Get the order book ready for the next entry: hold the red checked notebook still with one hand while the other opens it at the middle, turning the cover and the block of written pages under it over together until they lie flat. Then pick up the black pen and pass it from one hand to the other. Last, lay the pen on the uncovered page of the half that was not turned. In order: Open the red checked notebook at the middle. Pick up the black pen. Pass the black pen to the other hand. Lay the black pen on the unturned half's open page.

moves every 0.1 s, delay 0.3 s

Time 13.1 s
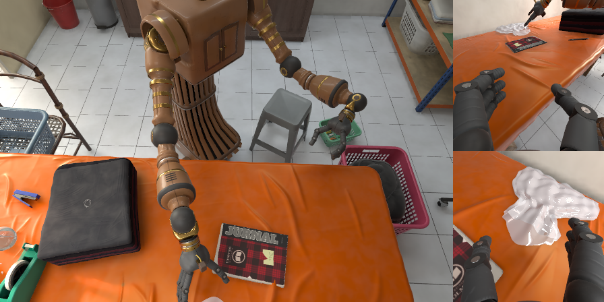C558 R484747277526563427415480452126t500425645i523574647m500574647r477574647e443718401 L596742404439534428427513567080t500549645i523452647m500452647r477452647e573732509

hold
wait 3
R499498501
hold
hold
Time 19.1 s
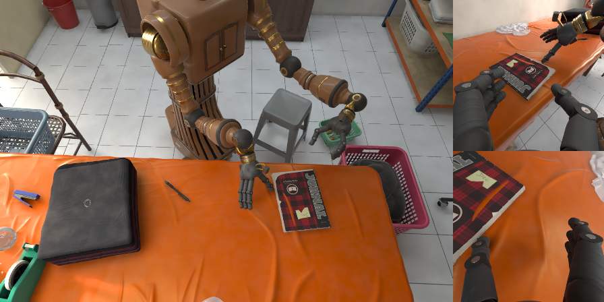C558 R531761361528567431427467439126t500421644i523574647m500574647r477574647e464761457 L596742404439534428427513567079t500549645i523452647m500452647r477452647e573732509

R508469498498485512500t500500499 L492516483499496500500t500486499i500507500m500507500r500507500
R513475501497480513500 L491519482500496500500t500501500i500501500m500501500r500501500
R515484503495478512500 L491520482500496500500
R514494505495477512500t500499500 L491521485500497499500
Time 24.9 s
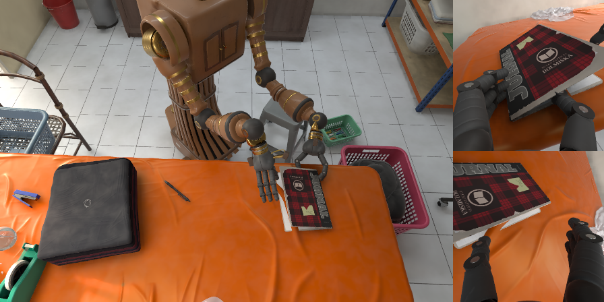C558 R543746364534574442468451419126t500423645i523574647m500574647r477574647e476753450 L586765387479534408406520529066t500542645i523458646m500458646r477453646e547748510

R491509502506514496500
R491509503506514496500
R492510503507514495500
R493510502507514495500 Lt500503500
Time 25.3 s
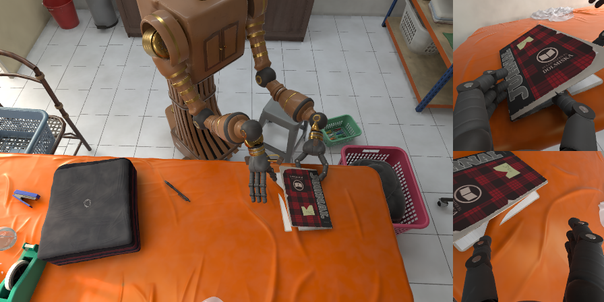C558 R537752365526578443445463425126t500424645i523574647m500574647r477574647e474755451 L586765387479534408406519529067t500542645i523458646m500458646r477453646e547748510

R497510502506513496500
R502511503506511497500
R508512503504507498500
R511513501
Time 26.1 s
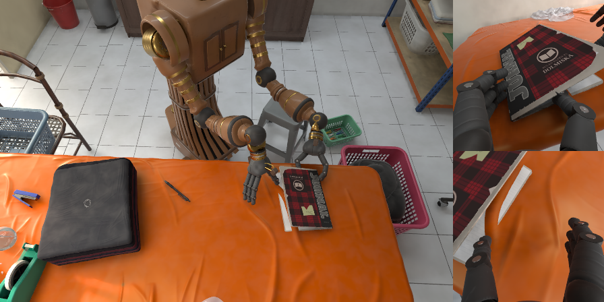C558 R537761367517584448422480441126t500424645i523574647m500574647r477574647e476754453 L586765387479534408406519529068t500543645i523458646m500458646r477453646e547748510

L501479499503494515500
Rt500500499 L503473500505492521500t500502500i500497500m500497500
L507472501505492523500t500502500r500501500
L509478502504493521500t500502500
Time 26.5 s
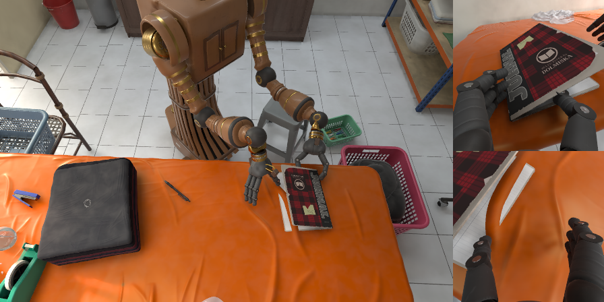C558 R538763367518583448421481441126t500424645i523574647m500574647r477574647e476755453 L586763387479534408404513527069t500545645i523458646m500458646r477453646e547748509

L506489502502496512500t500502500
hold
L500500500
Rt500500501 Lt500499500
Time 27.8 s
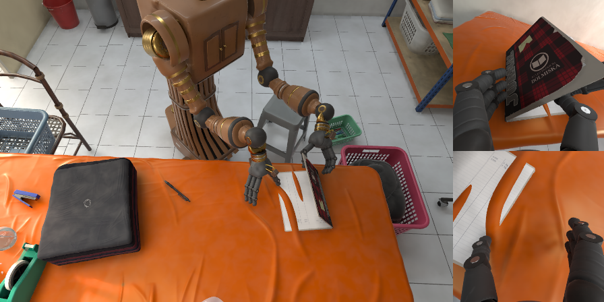C558 R538763367519583448421481441126t500424645i523574647m500574647r477574647e475755453 L589751388479534408404474513074t500547645i523455646m500455646r477455646e549746508

R499504500 L518489505505491522500
L518490504505491523500
L514489500504490522500
L512489496504488521500
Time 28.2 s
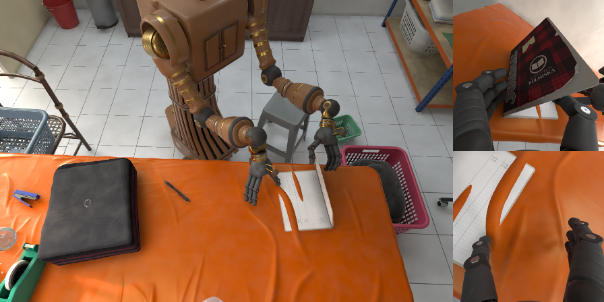C558 R538763367519583448421481441126t500424645i523574647m500574647r477574647e476755453 L594747390479534408413451501074t500547645i523455646m500455646r477455646e553745508

L516490493505485519500
L523495493506484516500
Rt500501501 L528501495507485514500
L530504496507486512500
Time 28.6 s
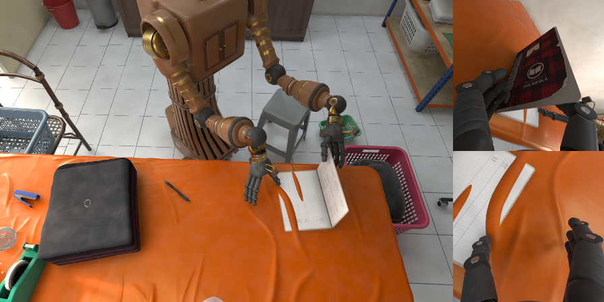C558 R538763367519583448421481442126t500424645i523574647m500574647r477574647e475755453 L601742389484535408435426484074t500547645i523455646m500455646r477455646e558742508

L529509497506486510500
L527513497505486510500
L526517498505487510500
Rt500501500 L524519499505489509500
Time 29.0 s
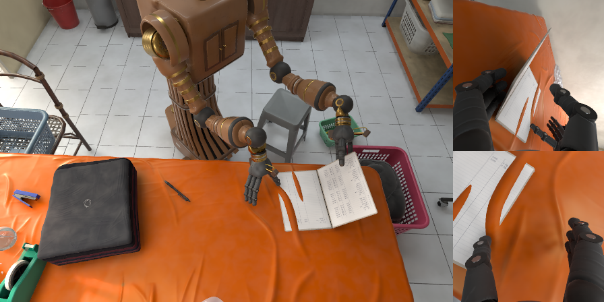C558 R538763367519583448421481442126t500424645i523574647m500574647r477574647e475755453 L615744387498543410460417461074t500547645i523455646m500455646r477454646e563735504

L520521499505491509500r500502500
L515520499504492509500
L511516499502494507500
L507512500501496505500
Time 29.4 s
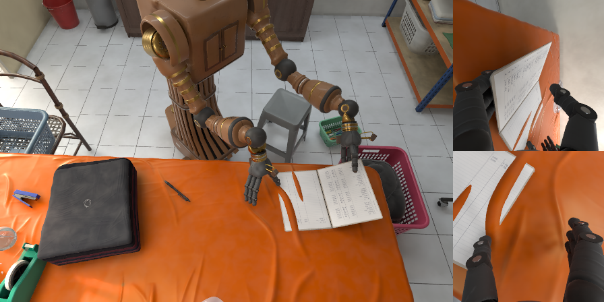C558 R538763368519583448421481442126t500424645i523574647m500574647r477574647e475755453 L626753386506550414481416450074t500547645i523455646m500455646r477454646e568729502

L504506505
L502502510
L501501512
L501500511
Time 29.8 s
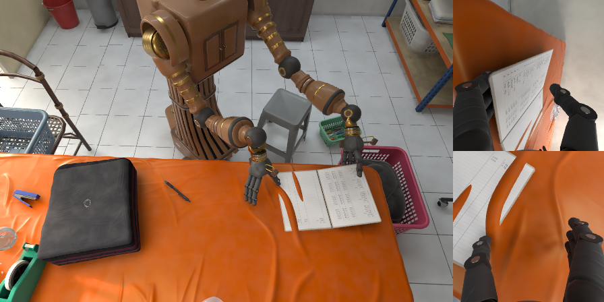C558 R538763367519583448421481441126t500424645i523574647m500574647r477574647e475755453 L629758386507553415491416447074t500547645i523455646m500455646r477455646e570727502

L500500510
L500499509
L501500509
L501500508r500499500
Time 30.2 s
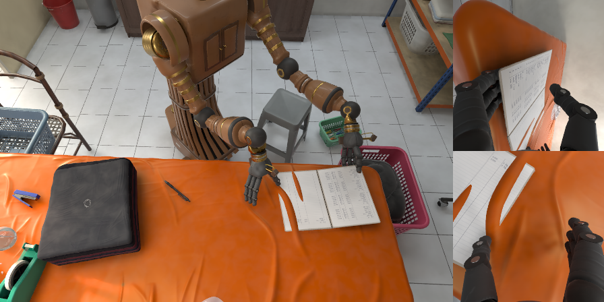C558 R538763368519583448421481442126t500424645i523574647m500574647r477574647e475755453 L630758391508553415490416447074t500547645i523455646m500455646r477455646e570731505

L501501508
L501500508
L501500510
L500500512
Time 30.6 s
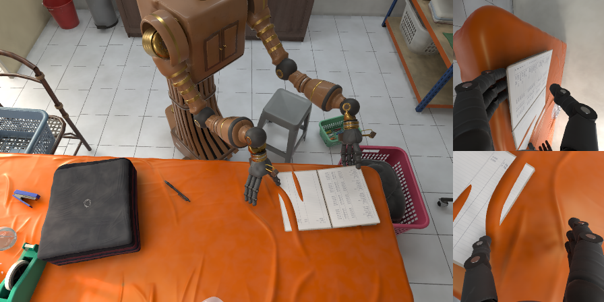C558 R538763368519583448421481442126t500424645i523574647m500574647r477574647e475755453 L630758395508553415490416447074t500547645i523455646m500455646r477455646e569735508

L501500514
L501500514
L501501509
Rt500502500
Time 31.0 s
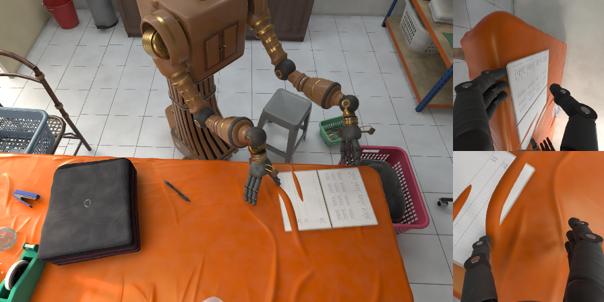C558 R538763368519583448421481442126t500424645i523574647m500574647r477574647e475755453 L630758400508553415490416447074t500547645i523455646m500455646r477455646e569738511

hold
hold
Rt500502501 L500499499
R499500500 L500497499
R499496500e501493502 L500493500e500492500
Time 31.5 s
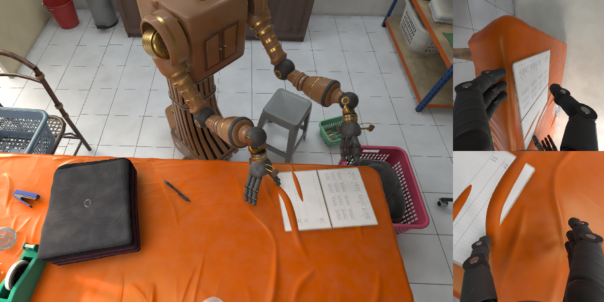C558 R538763368519583448421481442126t500424644i523574647m500574647r477574647e475755453 L631758403507553415490416447074t500547645i523455646m500455646r477455646e569740514

R500489500e501486503 L500487500e500486500
R500482500t500500501e501481502 L499482501e500481500
R499478500t500499500e500479500 L499478501e500479500
R499474500e501478499 L500474500e501478499
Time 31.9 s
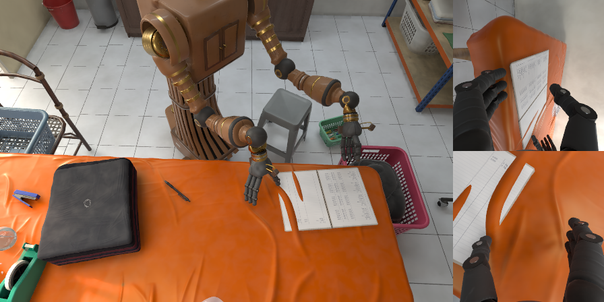C558 R538762367518584448421480441126t500425645i523574647m500574647r477574647e476754453 L631756403507553415491416447074t500547645i523455646m500455646r477455646e569739514

R500474500e502479499 L500474500e501479499
R500477500e501480500 L500478500e500480500
R500479500e500480500 L500480500e500480500
R500480500e500480500 L499479500e500480500
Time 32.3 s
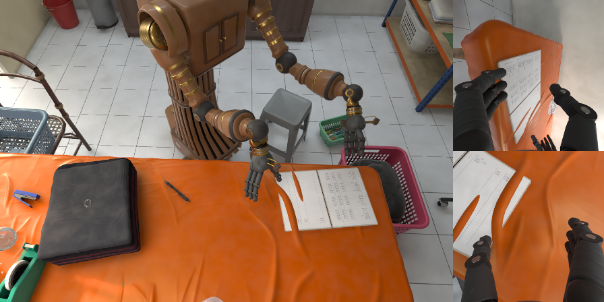C558 R537751367517583448422480441126t500425645i523574647m500574647r477574647e476745453 L631745403507553415491416447074t500547645i523455646m500455646r477455646e569730514

R500481500e500480501 L499480500e500480500
R499480500e499480501 L500480500e500480500
R499479501e500480500 L500479501e501479500
R500480501e500480501 L500480501e500479500
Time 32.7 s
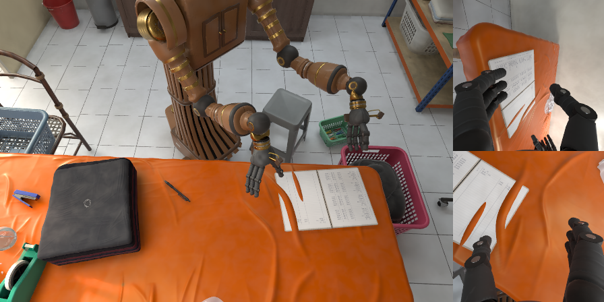C558 R538741367517583448422479441126t500425645i523574647m500574647r477574647e476733453 L631735403507553415490416447074t500547645i523455646m500455646r477455646e569719514

R500480500e500480501 L500480500e500479500
R500479500e500480500 L500479500e500479500
R500479500e500480500 L499479500e500479500
R500480500e500480500 L499480500e500479500
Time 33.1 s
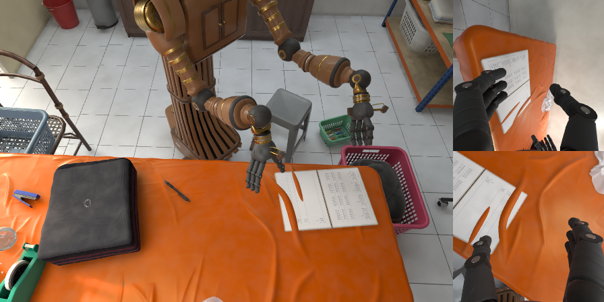C558 R538732367517583448422479441126t500425645i523574647m500574647r477574647e476724453 L631726403507553415490416447074t500547645i523455646m500455646r477455646e569710514

R500479500e500480500 L500479500e500479500
R499479500e500480500 L500478501e501479500
R499479500e500480501 L500480501e500479500
R500480501e500480501 L500480500e500479500
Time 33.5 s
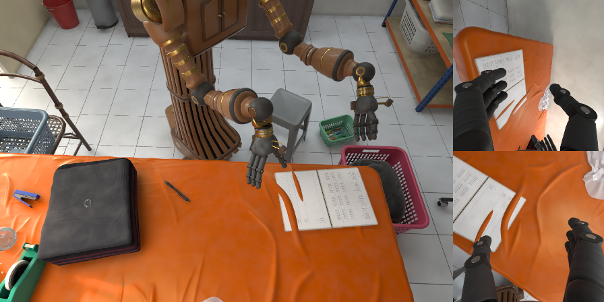C558 R538724367517583448422480441126t500425645i523574647m500574647r477574647e476717453 L631718403507553415490416447074t500547645i523455646m500455646r477455646e569703514

R500480501e500480501 L500479500e500479500
R500482500e499480501 L499481500e500480500
R500486500e498482501 L499487501e499482501
R499491500e499489501 L499492500e500488500
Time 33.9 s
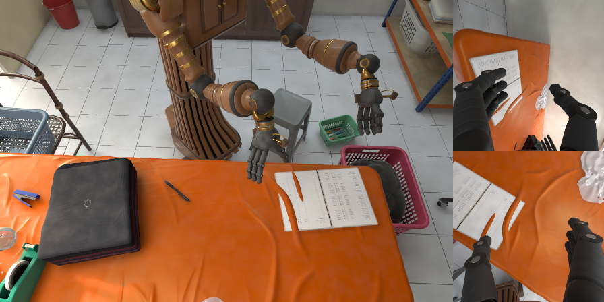C558 R538715367517583448422480441126t500425645i523574647m500574647r477574647e476708453 L631709403507553415490416447074t500547645i523455646m500455646r477455646e569693514

L500497500
R500499500
hold
hold
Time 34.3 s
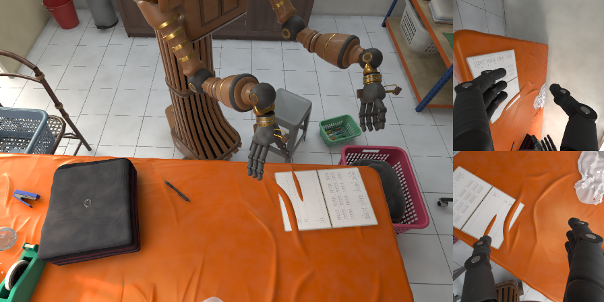C558 R537710368517583448422480441126t500425645i523574647m500574647r477574647e476700454 L630704403507553415490416447074t500547645i523455646m500455646r477455646e569686514

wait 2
Ri500506498r500506498
Ri500516492r500516492
Ri500516492r500516492
Ri500521486r500521486
